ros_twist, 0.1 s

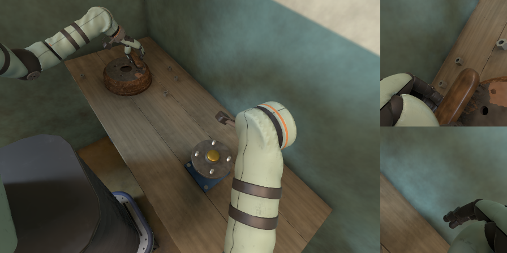R 539 -201 224, 0 0 -100, 100 0 0, 81, tips 13 -10 103, 18 89 104, 3 90 105. L 525 423 98, 1 5 -100, -95 33 1, 17, tips 17 -25 103, 16 -56 104, 2 -54 104. Base. Camera 234 -257 632, 41 40 -82, 78 -61 10

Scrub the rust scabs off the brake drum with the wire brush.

right_twist: {linear: {x: 0.000, y: 0.000, z: 0.000}, angular: {x: 0.00, y: 0.00, z: 0.00}}
right_gripper: {position: 0.081}
right_thumb: {thumb_x: 0.000, thumb_y: 0.000, thumb_z: 0.000}
right_index: {index_x: 0.000, index_y: 0.000, index_z: 0.000}
right_middle: {middle_x: 0.000, middle_y: 0.000, middle_z: 0.000}
left_twist: {linear: {x: -0.010, y: -0.009, z: -0.033}, angular: {x: 0.01, y: -0.03, z: 0.00}}
left_gripper: {position: 0.002}
left_thumb: {thumb_x: 0.000, thumb_y: 0.000, thumb_z: 0.000}
left_index: {index_x: 0.000, index_y: 0.000, index_z: 0.000}
left_middle: {middle_x: 0.010, middle_y: 0.000, middle_z: -0.004}
cmd_vel: {linear: {x: 0.000, y: 0.000}, angular: {z: 0.00}}
